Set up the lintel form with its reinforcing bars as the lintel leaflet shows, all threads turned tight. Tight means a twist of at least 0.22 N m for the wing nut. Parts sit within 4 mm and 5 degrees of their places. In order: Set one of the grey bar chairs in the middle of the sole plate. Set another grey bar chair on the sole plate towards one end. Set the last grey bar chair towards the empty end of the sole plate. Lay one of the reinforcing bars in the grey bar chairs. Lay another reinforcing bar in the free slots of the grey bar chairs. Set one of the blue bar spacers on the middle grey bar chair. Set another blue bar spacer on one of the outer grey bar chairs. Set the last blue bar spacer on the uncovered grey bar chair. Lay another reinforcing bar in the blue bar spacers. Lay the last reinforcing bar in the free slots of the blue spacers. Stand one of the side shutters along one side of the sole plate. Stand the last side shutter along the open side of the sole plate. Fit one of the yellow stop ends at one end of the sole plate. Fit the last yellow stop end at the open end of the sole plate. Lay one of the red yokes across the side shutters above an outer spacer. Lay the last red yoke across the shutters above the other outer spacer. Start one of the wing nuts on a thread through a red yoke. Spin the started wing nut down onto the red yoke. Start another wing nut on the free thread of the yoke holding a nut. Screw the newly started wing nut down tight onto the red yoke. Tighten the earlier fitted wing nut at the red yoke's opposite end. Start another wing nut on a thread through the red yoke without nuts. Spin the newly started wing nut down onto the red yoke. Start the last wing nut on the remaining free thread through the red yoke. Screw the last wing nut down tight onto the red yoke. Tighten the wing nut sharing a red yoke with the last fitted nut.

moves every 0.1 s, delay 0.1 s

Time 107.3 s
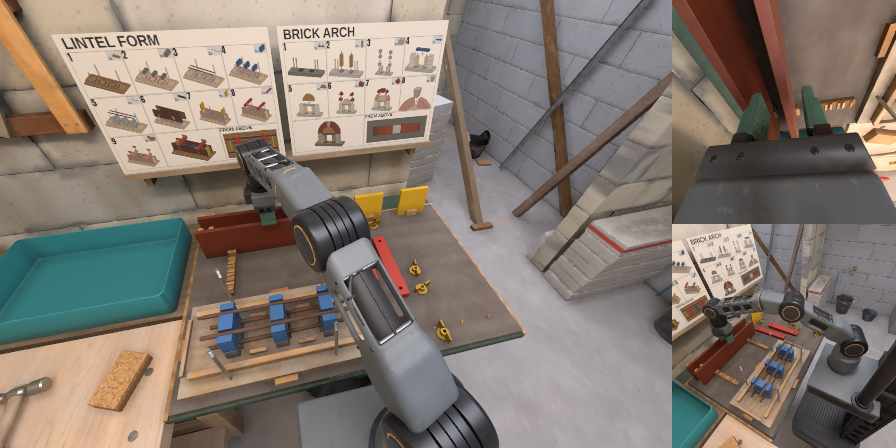C544 R453634395501600500521500402042e497576323 E488544

R500522500
R500517500
R500510500
hold
R500500500
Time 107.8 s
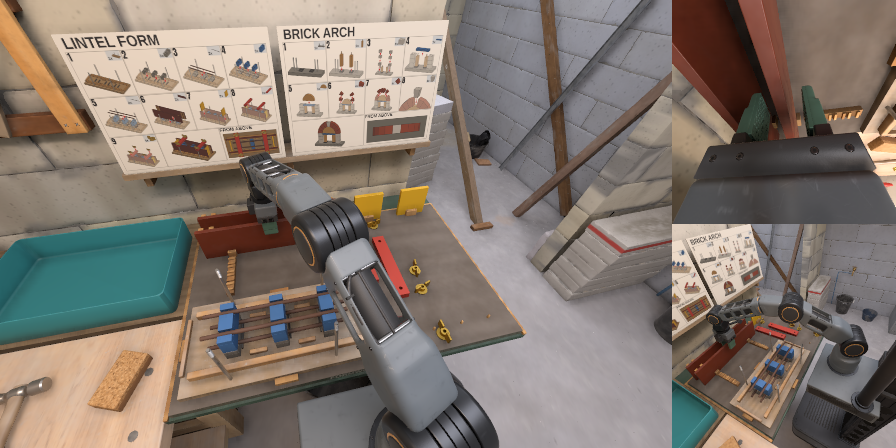C544 R453642395500600500521500402042e497577324 E488544

R500499500500500500460
R500500500500500500460
R500500500500500500460
hold
R500500500500500500467
hold
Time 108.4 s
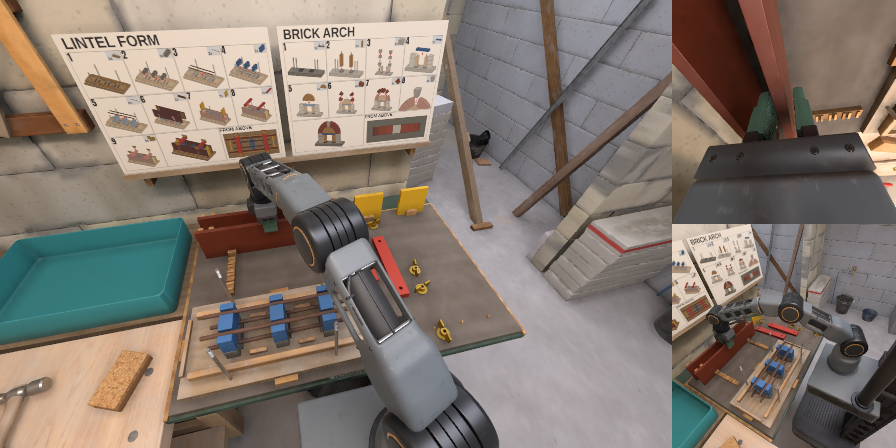C544 R452642395500600500521500402015e497577324 E488544

hold
hold
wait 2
R500489500
R500477499
R501461496500503500500
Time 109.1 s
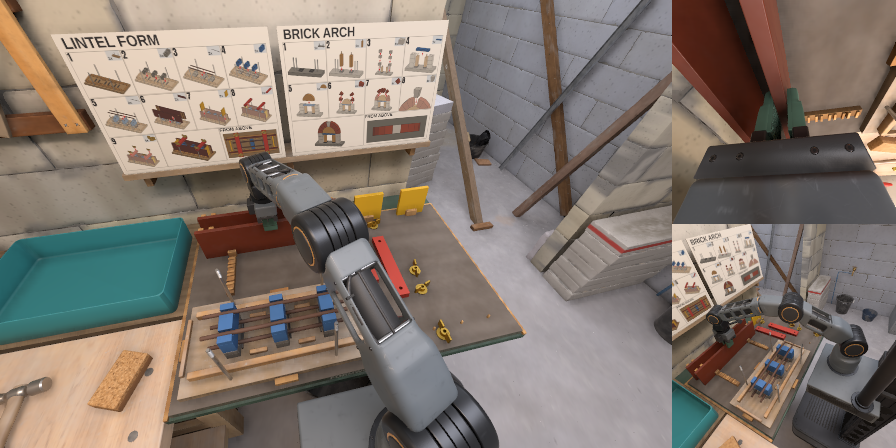C544 R453639394500600500521500402012e497576323 E488544

R502451492500508500500
R503445486500513500500
R503447483500515500500
R503452482500517500500
R503457482500519500500
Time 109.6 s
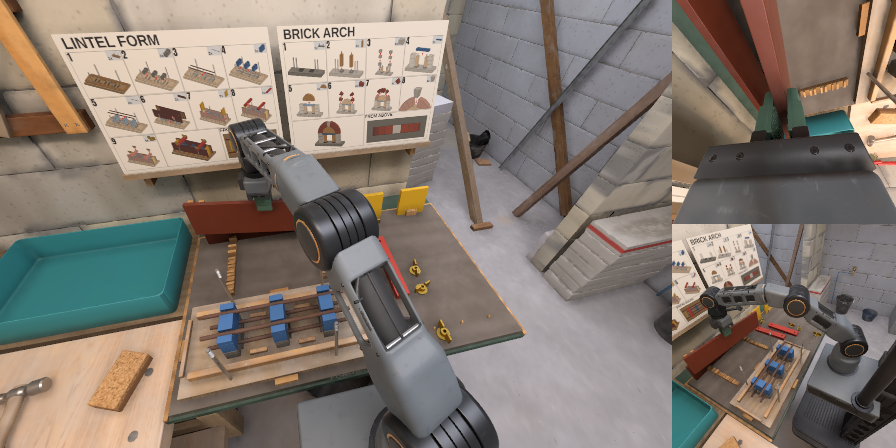C544 R454616389501600500504500400012e500568318 E488544

R504463478500526500500
R504467473500532501500
R504472470500536501500
R504478469500539500500
R504484470499540500500
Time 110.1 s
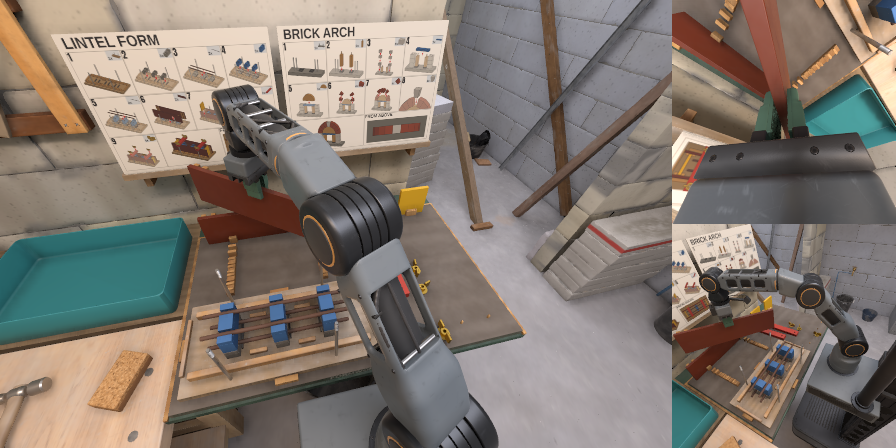C544 R455596375500600501444501417012e506553305 E488544

R503487471499539500500
R503490472500539500500
R503492472500539500500
R503493471500539501500
R503494472500540501500
